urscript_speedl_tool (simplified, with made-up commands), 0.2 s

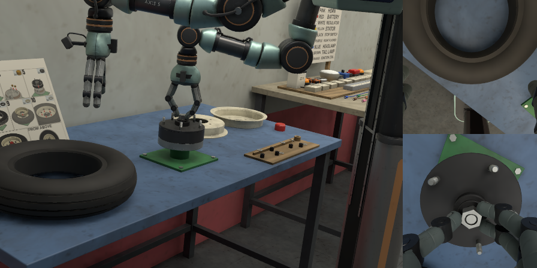R -23 379 1576, 0 100 0, 98 0 -18, 17, tips 0 -17 146, 12 16 147, -12 17 147. L -222 272 1237, 0 100 0, -3 0 100, 126, tips 0 75 145, 12 -74 147, -12 -74 147. Base. Camera 528, 2 27 96, 100 -9 0

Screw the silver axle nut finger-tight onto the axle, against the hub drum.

right: speedl(in_tool([0.002, -0.002, 0.000, 0.00, 0.00, -0.02]), a=5)
right: rq_move(255)
right: set_thumb([0.000, 0.054, -0.030])
right: set_index([0.000, -0.040, -0.015])
right: set_middle([0.000, -0.041, -0.018])
left: speedl(in_tool([0.000, 0.000, 0.000, 0.00, 0.00, 0.00]), a=5)
left: rq_move(0)
left: set_thumb([0.000, 0.000, 0.000])
left: set_index([0.000, 0.000, 0.000])
left: set_middle([0.000, 0.000, 0.000])
set_base([0.000, 0.000, 0.00])
